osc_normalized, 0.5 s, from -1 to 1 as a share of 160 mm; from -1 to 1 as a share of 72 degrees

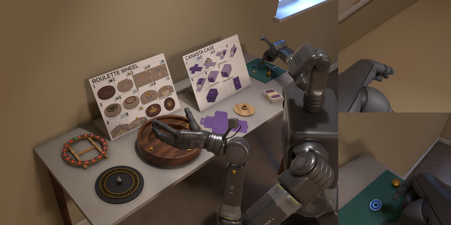R 149 -913 845, 44 -15 -88, -33 -94 0, 26, tips 15 18 124, 15 76 125, 6 43 75, -10 40 66, -21 39 60. L 485 196 1194, 69 -71 14, -72 -70 3, 96, tips 15 12 123, 21 -106 124, 4 -106 125, -13 -107 122, -28 -104 102. Base. Camera 326 994 1824, 16 -78 -60, -98 -21 1

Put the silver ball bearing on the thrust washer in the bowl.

[-0.019, -0.055, -0.017, 0.001, 0.000, -0.003, 0.46, 0.000, 0.000, 0.000, 0.000, 0.000, 0.000, 0.000, 0.000, 0.000, 0.000, 0.000, 0.000, 0.000, 0.000, 0.000, 0.002, -0.002, 0.000, 0.000, 0.000, 0.000, -1.00, 0.000, 0.000, 0.000, 0.000, 0.000, 0.000, 0.000, 0.000, 0.000, 0.000, 0.000, 0.000, 0.000, 0.000, 0.000, 0.000, 0.000, 0.000]
